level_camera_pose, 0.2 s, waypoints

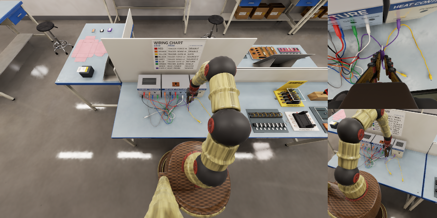R 240 966 567, 0 100 0, 100 0 -9, 11. Base. Head 0 63. Camera 1086, 0 89 45, 100 0 0
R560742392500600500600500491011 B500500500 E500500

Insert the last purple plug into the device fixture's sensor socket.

R556744401500600501600500501000
